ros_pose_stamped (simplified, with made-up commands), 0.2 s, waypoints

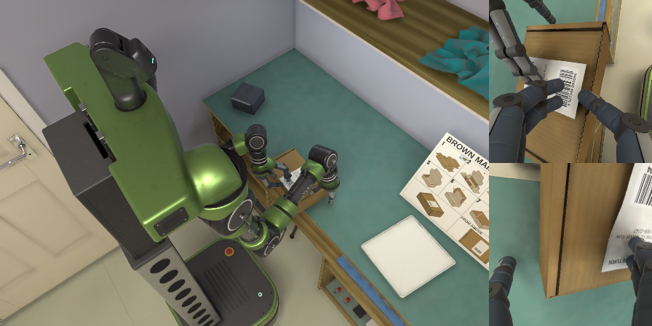R 510 -90 815, -1 37 -93, -14 92 37, 126, tips 0 -75 145, 12 74 147, -12 74 147. L 410 -5 863, 46 -38 -80, -88 -4 -48, 16, tips 0 17 145, 12 -16 146, -12 -16 146. Base. Camera -48 -636 2121, 25 52 -82, 82 -57 -11
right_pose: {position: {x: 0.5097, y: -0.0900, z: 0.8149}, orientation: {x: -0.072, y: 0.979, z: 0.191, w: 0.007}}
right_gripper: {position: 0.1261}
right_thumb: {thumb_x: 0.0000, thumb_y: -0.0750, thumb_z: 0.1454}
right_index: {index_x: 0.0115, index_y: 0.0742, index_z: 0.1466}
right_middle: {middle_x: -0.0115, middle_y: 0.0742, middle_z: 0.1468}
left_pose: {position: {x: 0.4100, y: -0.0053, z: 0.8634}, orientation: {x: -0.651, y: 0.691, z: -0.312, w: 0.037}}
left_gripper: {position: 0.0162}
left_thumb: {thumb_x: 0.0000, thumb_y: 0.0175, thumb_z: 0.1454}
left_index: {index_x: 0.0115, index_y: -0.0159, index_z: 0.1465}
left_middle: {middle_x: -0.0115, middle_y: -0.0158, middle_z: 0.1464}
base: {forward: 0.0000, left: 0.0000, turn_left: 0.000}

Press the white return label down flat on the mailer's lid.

right_pose: {position: {x: 0.5090, y: -0.0914, z: 0.8088}, orientation: {x: -0.070, y: 0.982, z: 0.175, w: 0.006}}
right_gripper: {position: 0.1177}
right_thumb: {thumb_x: 0.0000, thumb_y: -0.0744, thumb_z: 0.1454}
right_index: {index_x: 0.0115, index_y: 0.0594, index_z: 0.1515}
right_middle: {middle_x: -0.0115, middle_y: 0.0618, middle_z: 0.1511}
left_pose: {position: {x: 0.4082, y: -0.0044, z: 0.8634}, orientation: {x: -0.652, y: 0.690, z: -0.312, w: 0.036}}
left_gripper: {position: 0.0160}
left_thumb: {thumb_x: 0.0000, thumb_y: 0.0167, thumb_z: 0.1454}
left_index: {index_x: 0.0115, index_y: -0.0156, index_z: 0.1468}
left_middle: {middle_x: -0.0115, middle_y: -0.0150, middle_z: 0.1466}
base: {forward: -0.0001, left: -0.0002, turn_left: -0.001}
